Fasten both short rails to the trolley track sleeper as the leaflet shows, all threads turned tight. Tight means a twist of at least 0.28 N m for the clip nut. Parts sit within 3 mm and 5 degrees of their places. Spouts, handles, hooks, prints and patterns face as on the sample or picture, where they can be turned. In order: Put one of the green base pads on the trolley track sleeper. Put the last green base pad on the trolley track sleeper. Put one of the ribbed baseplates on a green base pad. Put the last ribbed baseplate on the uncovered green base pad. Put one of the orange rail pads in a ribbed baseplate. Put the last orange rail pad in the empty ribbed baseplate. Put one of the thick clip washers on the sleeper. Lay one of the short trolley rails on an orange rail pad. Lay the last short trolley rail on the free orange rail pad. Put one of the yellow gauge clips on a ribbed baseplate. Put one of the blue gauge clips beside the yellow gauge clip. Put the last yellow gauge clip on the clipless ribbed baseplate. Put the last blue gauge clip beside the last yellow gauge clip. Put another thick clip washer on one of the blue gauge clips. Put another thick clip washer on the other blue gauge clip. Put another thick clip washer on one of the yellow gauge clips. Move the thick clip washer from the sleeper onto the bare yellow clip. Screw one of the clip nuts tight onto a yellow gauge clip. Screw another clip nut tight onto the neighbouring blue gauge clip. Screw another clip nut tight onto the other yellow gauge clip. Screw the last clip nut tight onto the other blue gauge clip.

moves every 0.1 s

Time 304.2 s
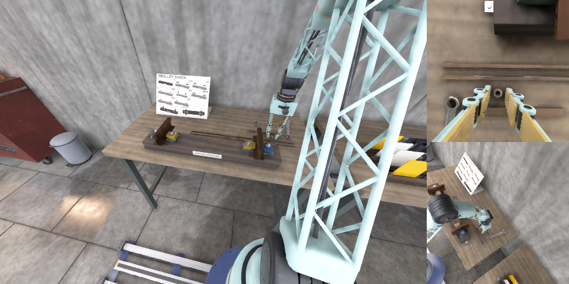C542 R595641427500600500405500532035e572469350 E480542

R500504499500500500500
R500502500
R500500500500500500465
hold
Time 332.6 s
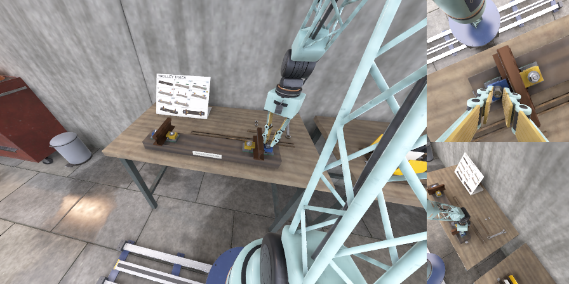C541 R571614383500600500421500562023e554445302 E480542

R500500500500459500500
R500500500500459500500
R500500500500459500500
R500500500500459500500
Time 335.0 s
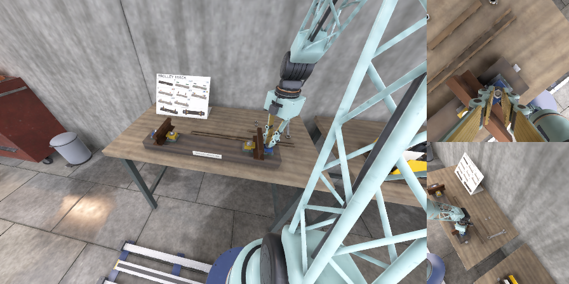C541 R571615383500600500550500414018e554445304 E480542

hold
R500500500500510500500
R500500500500525500500
R500500500500536500500
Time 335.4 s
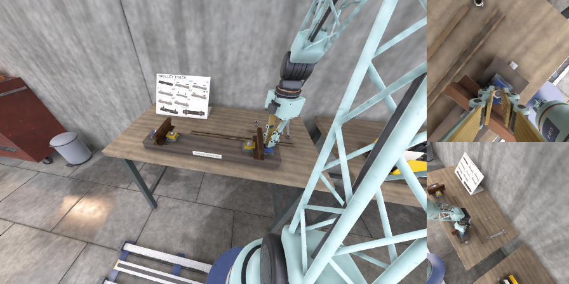C541 R571615383500600500529500404018e554445304 E480542

R500500500500540500500
R500500500500541500500
R500500500500541500500
R500500500500541500500
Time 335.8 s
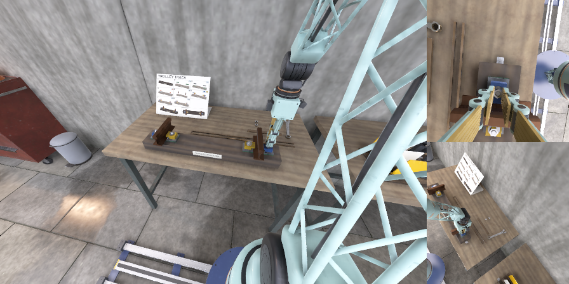C541 R571615383500600500469500405018e554445303 E480542

R500500500500541500500
R500500500500542500500
R500500500500542500500
R500500500500541500500
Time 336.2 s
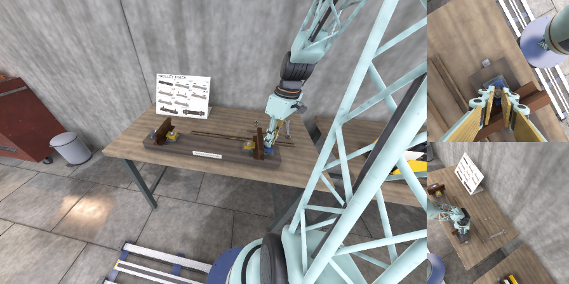C541 R571616383500600500420500440018e554445303 E480542

R500500500500541500500
R500500500500542500500
R500500500500542500500
R500500500500541500500
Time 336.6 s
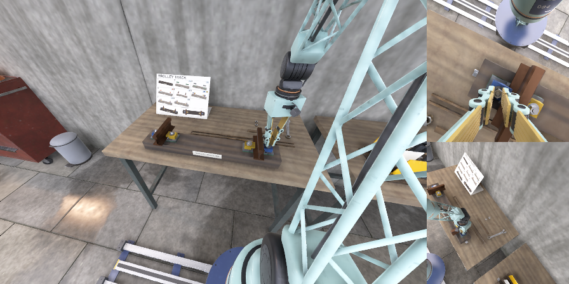C541 R571616383500600500400500496018e554445303 E480542

R500500500500541500500
R500500500500541500500
R500500500500542500500
R500500500500542500500
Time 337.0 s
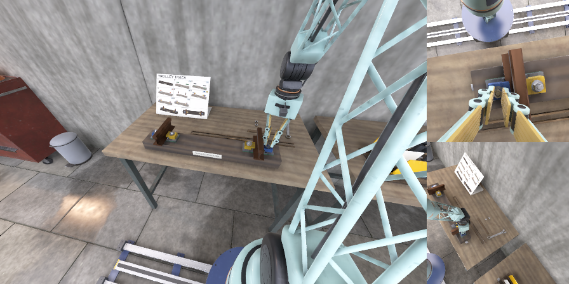C541 R571616383500600500416500554018e554445303 E480542

R500500500500541500500
R500500500500541500500
R500500500500541500500
R500500500500542500500
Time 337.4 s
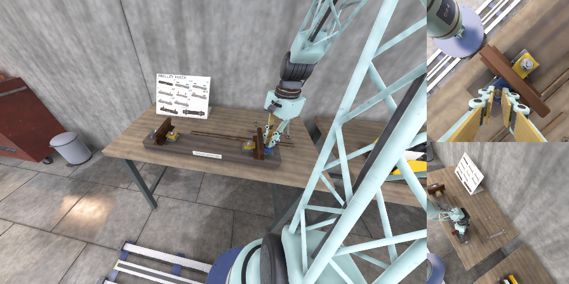C541 R571616383500600500462500592018e554445303 E480542

R500500500500542500500
R500500500500541500500
R500500500500541500500
R500500500500541500500
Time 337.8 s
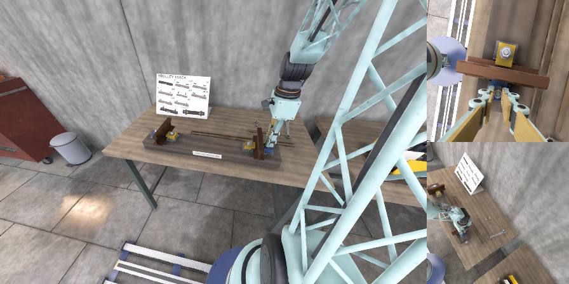C541 R571616383500600500522500598018e554445304 E480542

R500500500500542501500
R500500500500542500500
R500500500500541500500
R500500500500541500500
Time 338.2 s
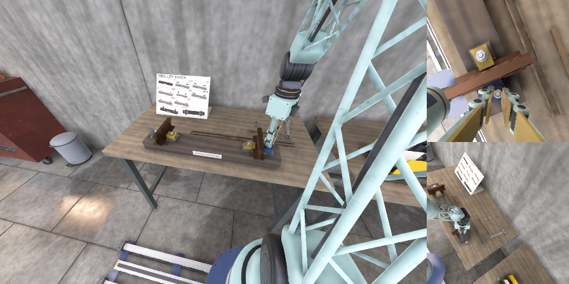C541 R571616383500600500574500568018e554445304 E480542

R500500500500542500500
R500500500500542500500
R500500500500537500500
R500500500500529500500
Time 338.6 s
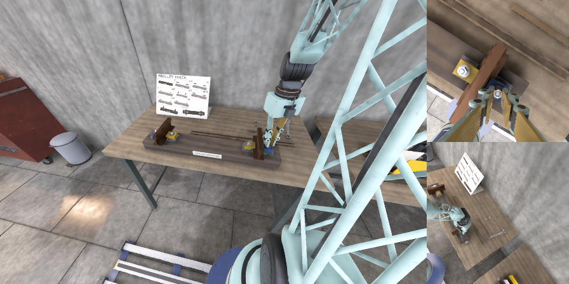C541 R571616383500600500599500517018e554445304 E480542

R500500500500520500500
R500500500500513500510
R500500500500507500505
hold
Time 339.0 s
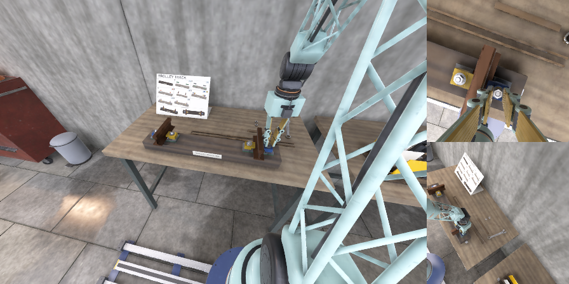C541 R571616383500600500600500500023e554445304 E480542

hold
hold
hold
R500498500500485500500
R500495500500470500500
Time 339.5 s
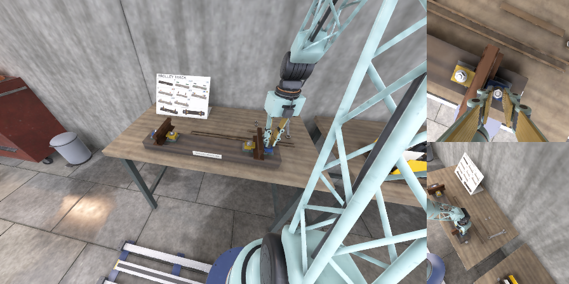C541 R571615383500600500599500514023e554445304 E480542

R500495500500462500500
R500498501500460500500
R500501501500459500500
R500501500500459500500
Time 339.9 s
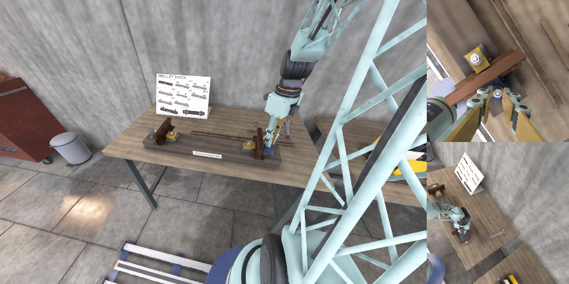C541 R571615383500600500574500567023e554445303 E480542

R500500500500459500500
R500500500500459500500
R500500500500459500500
R500500500500459500500
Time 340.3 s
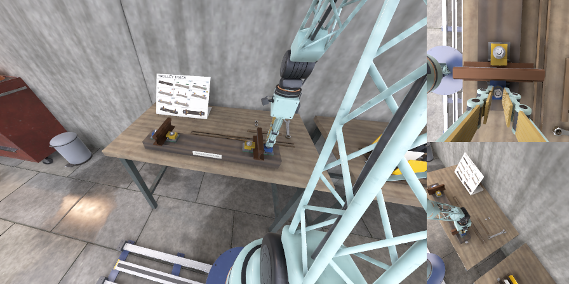C541 R571614383500600500523500597023e554445303 E480542

R500500500500458500500
R500500500500458500500
R500500500500459500500
R500500500500459500500
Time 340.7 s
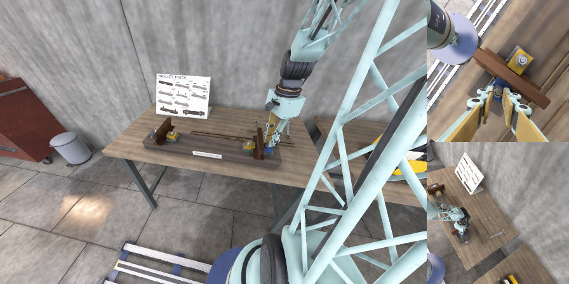C541 R571614383500600500463500593023e554445303 E480542

R500500500500459500500
R500500500500459500500
R500500500500459500500
R500500500500459500500
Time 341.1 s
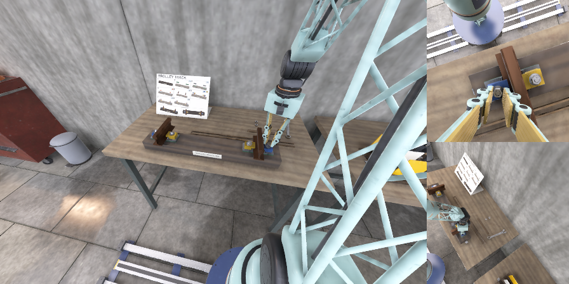C541 R571614383500600500417500555023e554445302 E480542

R500500500500459500500
R500500500500459500500
R500500500500458500500
R500500500500458500500
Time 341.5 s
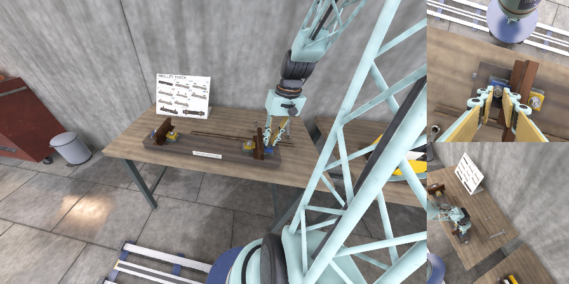C541 R571614383500600500400500498023e554445302 E480542

R500500500500459500500
R500500500500459500500
R500500500500459499500
R500500500500459499500
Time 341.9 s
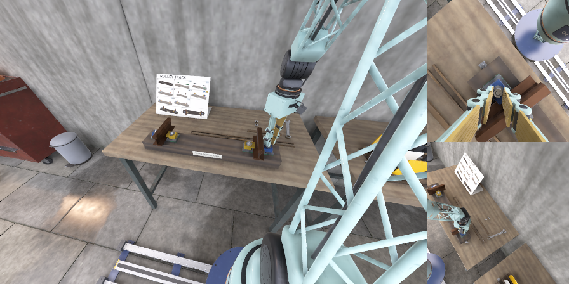C541 R571614383500600500419500441023e554445303 E480542

R500500500500459500500
R500500500500459500500
R500500500500459500500
R500500500500459500500
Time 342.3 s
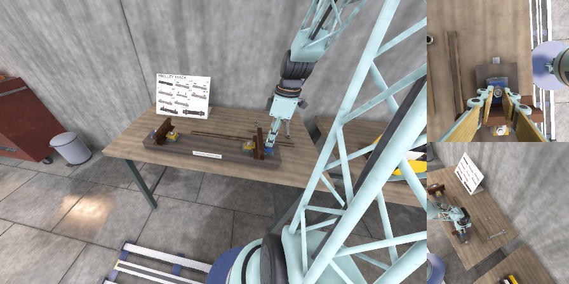C541 R571614383500600500467500406023e554445303 E480542

R500500500500458500500
R500500500500458500500
R500501500500459500500
R500502500500464500500
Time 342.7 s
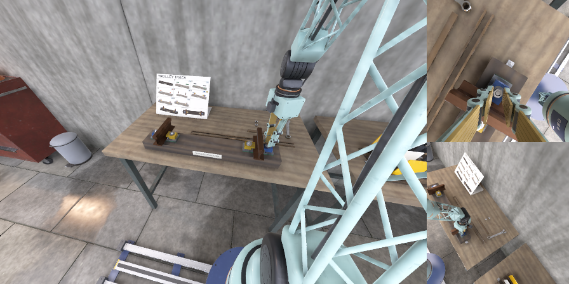C541 R571615383500600500527500404023e554445303 E480542

R500503500500472500500
R500503500500481500500
R500503500500488500485
R500501499500494500500
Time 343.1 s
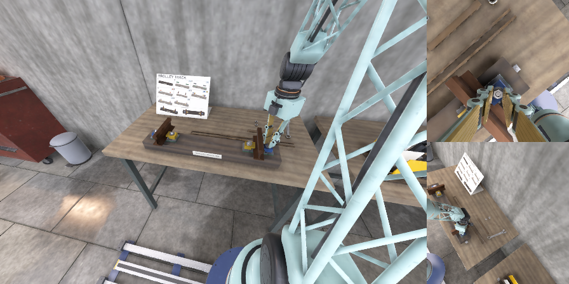C541 R571616383500600500551500414023e554445304 E480542

hold
R500500500
hold
hold
hold
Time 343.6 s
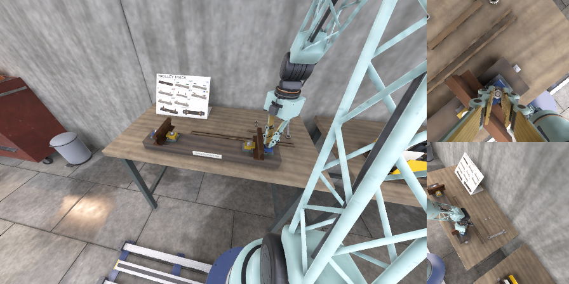C541 R571616383500600500551500414018e554445304 E480542

R500500500500510500500
R500500500500525500500
R500500500500536500500
R500500500500540500500
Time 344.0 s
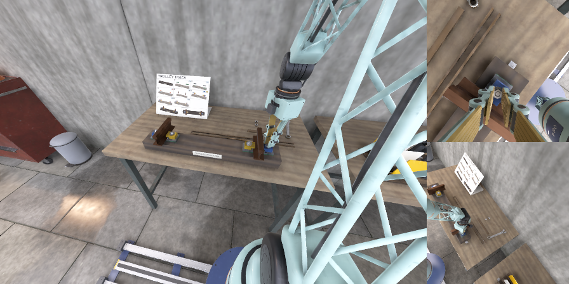C541 R571616383500600500522500403018e554445304 E480542

R500500500500541500500
R500500500500541500500
R500500500500541500500
R500500500500541500500
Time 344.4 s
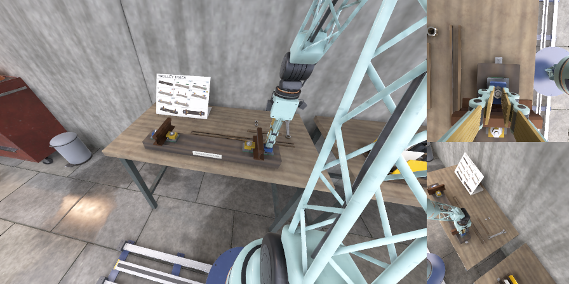C541 R571616383500600500463500407018e554445304 E480542

R500500500500542500500
R500500500500542500500
R500500500500541500500
R500500500500541500500
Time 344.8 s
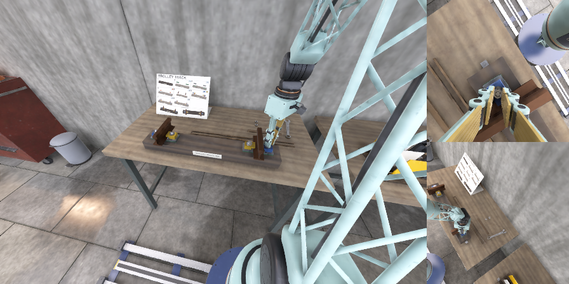C541 R571616383500600500416500445018e554445304 E480542

R500500500500542500500
R500500500500542500500
R500500500500541500500
R500500500500541500500
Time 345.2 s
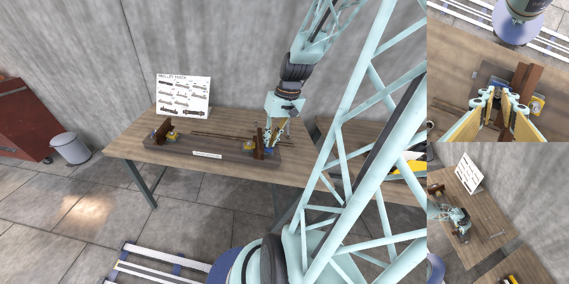C541 R571616383500600500400500503018e554445304 E480542

R500500500500542500500
R500500500500542500500
R500500500500541500500
R500500500500541500500
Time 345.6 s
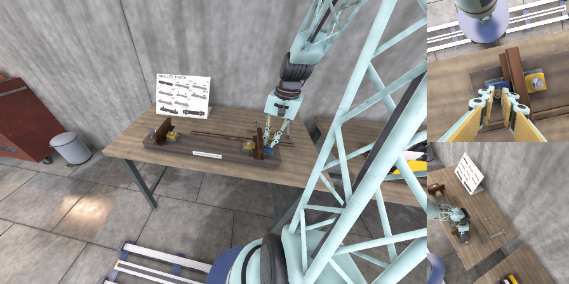C541 R571616383500600500420500560018e554445304 E480542

R500500500500541500500
R500500500500542500500
R500500500500542500500
R500500500500542500500
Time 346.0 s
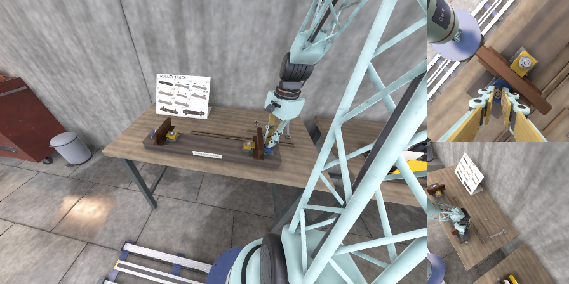C541 R571616383500600500469500595018e554445304 E480542

R500500500500541500500
R500500500500541500500
R500500500500541500500
R500500500500542500500
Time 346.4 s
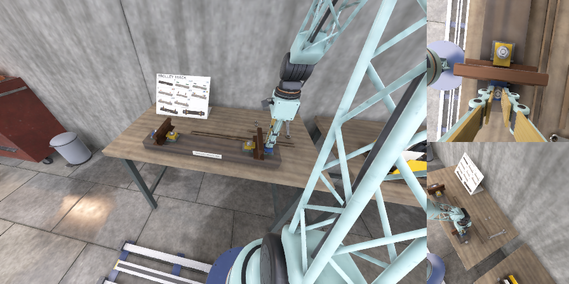C541 R571616383500600500529500596018e554445304 E480542

R500500500500542500500
R500500500500542500500
R500500500500541500500
R500500500500541500500
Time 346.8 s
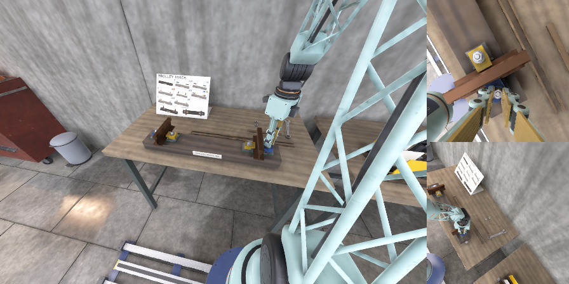C541 R571616383500600500579500562018e554445304 E480542

R500500500500542500500
R500500500500538500500
R500500500500529500500
R500500500500520500500
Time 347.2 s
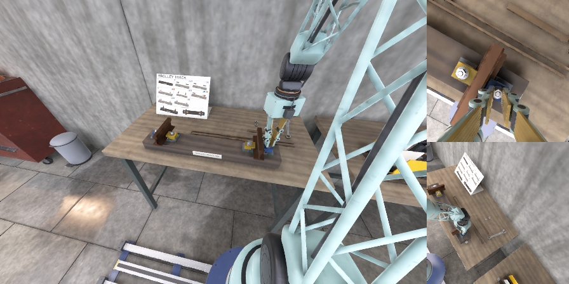C541 R571616383500600500599500513018e554445304 E480542

R500500500500513500510
R500500500500507500505
hold
hold
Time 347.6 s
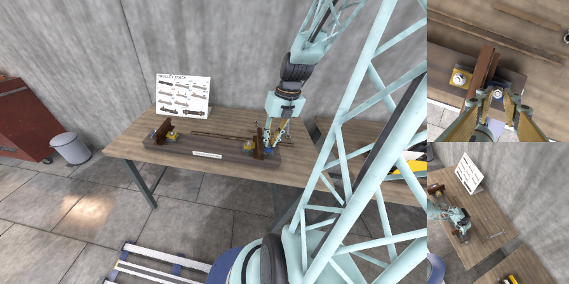C541 R571616383500600500600500500026e554445304 E480542

hold
hold
R500497500500485500500
R500495500500470500500
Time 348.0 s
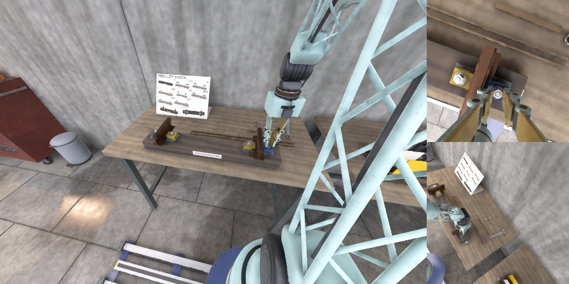C542 R571616383500600500600500508023e554445304 E480542

R500496500500462500500
R500499500500460500500
R500500500500459500500
R500500500500459500500
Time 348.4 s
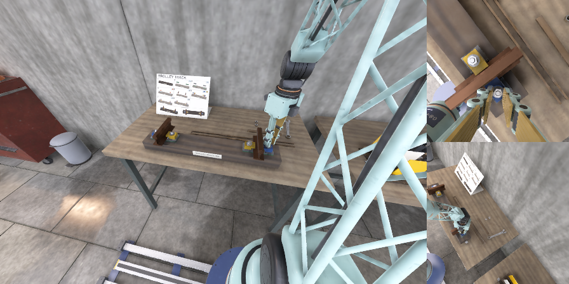C541 R571615383500600500579500561023e554445303 E480542

R500500501500459500500
R500500500500458500500
R500500500500458500500
R500500500500459500500
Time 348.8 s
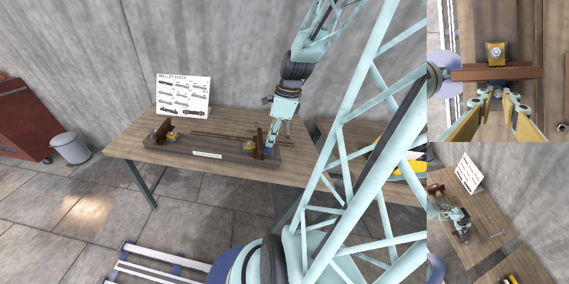C541 R571615383500600500530500595023e554445303 E480542

R500501500500459500500
R500500500500459500500
R500500500500459500500
R500500500500459500500
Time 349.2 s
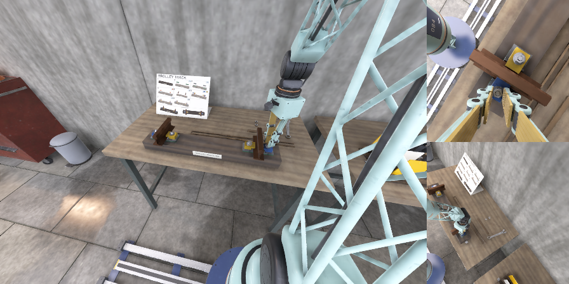C541 R571615383500600500470500596023e554445303 E480542

R500500500500458500500
R500500500500458500500
R500500500500459500500
R500500500500459500500
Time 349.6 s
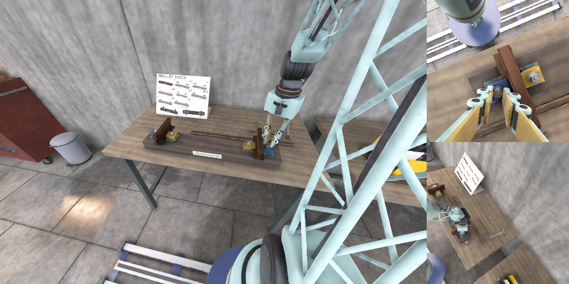C541 R571615383500600500421500561023e554445303 E480542

R500500500500459500500
R500500500500459500500
R500500500500459500500
R500500500500458500500
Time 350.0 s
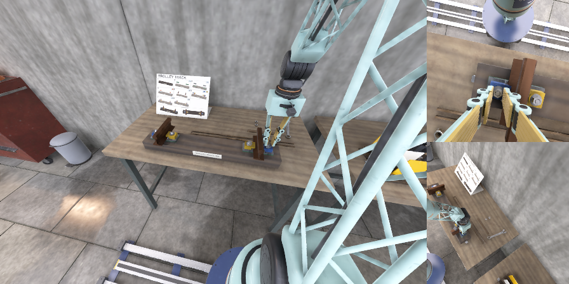C541 R571615383500600500400500505023e554445303 E480542

R500500500500458500500
R500500500500459500500
R500500500500459500500
R500500500500459500500
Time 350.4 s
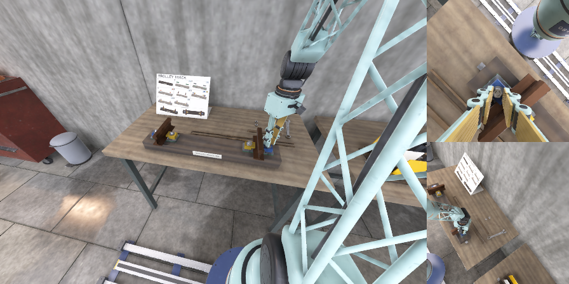C541 R571615383500600500415500447023e554445303 E480542

R500500500500459500500
R500500500500459500500
R500500500501458500500
R500500500501458500500
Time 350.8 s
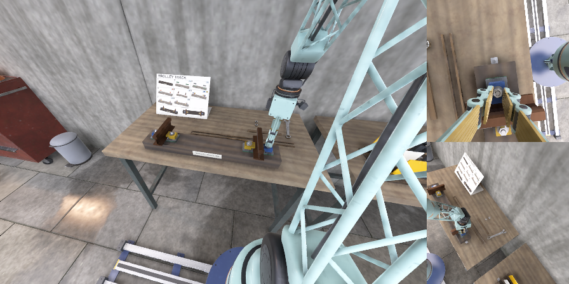C542 R571615383500600500461500408023e554445303 E480542

R500500500500459500500
R500500500500459500500
R500501500500459500500
R500502500500464500500
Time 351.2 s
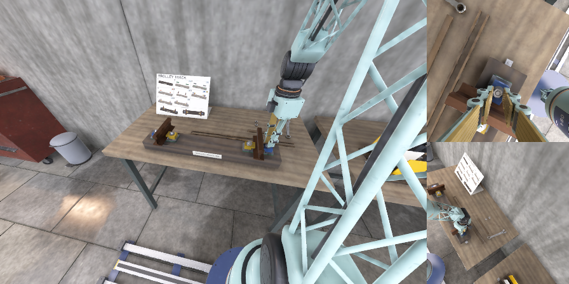C541 R571615383500600500521500402023e554445303 E480542

R500504501500472500500
R500503500500480500500
R500502499500488500485
R500501499500494500500
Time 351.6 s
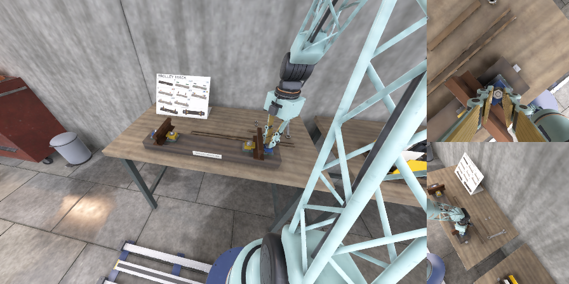C541 R571616383500600500551500414023e554445304 E480542

hold
R500500500
hold
R500500500500510500500
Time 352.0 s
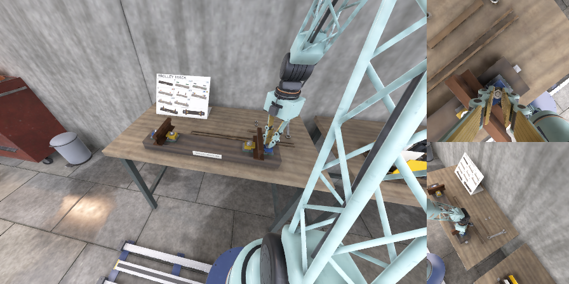C541 R571616383500600500552500415018e554445304 E480542

R500500500500525500500
R500500500500536500500
R500500500500541500500
R500500500500542500500
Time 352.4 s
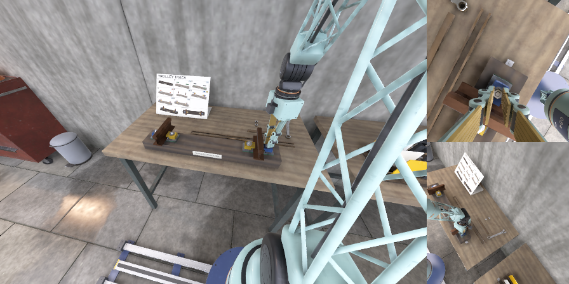C541 R571616383500600500508500400018e554445304 E480542

R500500500500542500500
R500500500500542500500
R500500500500542500500
R500500500500542500500
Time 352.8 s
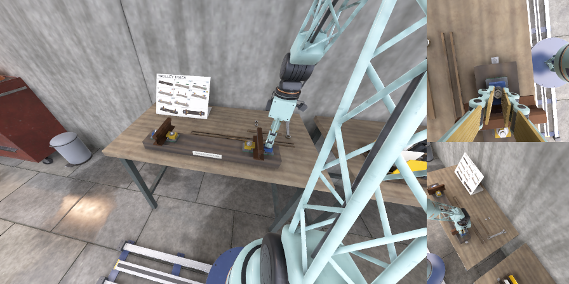C541 R571616383500600500449500414018e554445304 E480542

R500500500500542500500
R500500500500543500500
R500500500500543500500
R500500500500542500500
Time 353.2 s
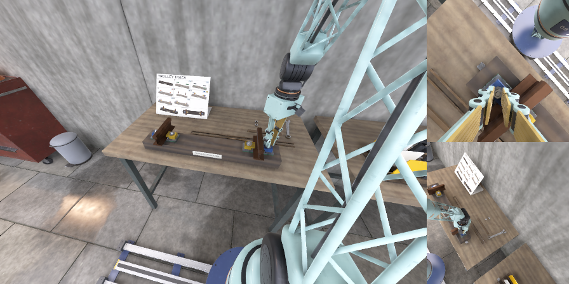C541 R571617383500600500408500460018e554445304 E480542

R500500500500542500500
R500500500500542500500
R500500500500542500500
R500500500500542500500
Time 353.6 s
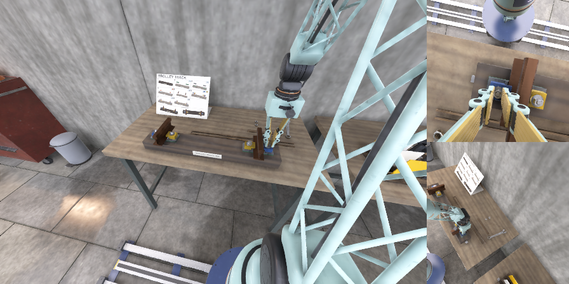C541 R571617383500600500402500521018e554445304 E480542

R500500500500542500500
R500500500500542500500
R500500500500543500500
R500500500500543500500
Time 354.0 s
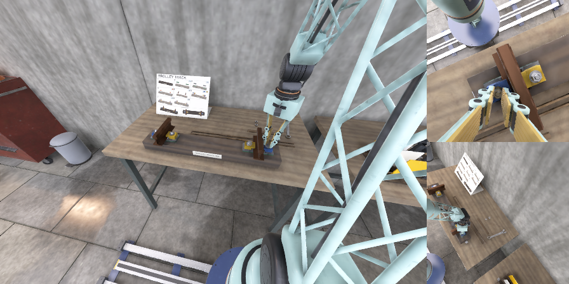C541 R571617383500600500433500574018e554445304 E480542

R500500500500542500500
R500500500500542500500
R500500500500542500500
R500500500500542500500
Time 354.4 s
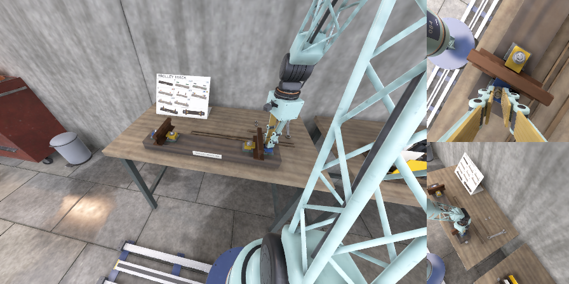C541 R571617383500600500488500599018e554445304 E480542

R500500500500542500500
R500500500500542500500
R500500500500540500500
R500500500500537500500
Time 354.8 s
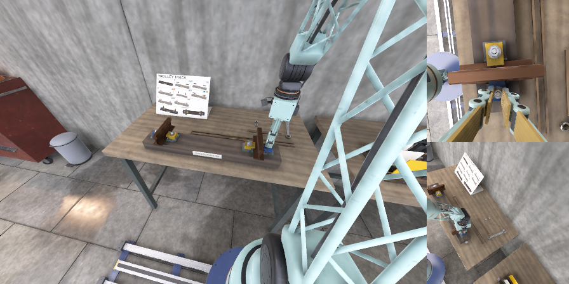C541 R571617383500600500547500588018e554445304 E480542

R500500500500531500500
R500500500500524500500
R500500500500519500500
R500500500500515500500
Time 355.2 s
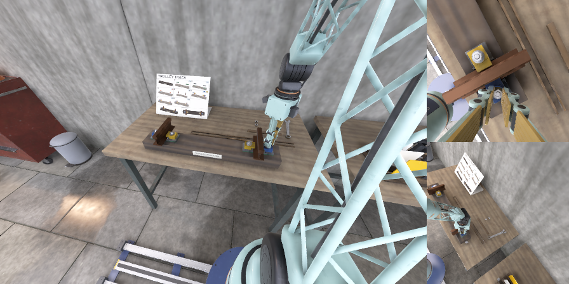C541 R571617383500600500576500565018e554445305 E480542

R500500500500512500500
R500500500500509500500
R500500500500506500500
hold
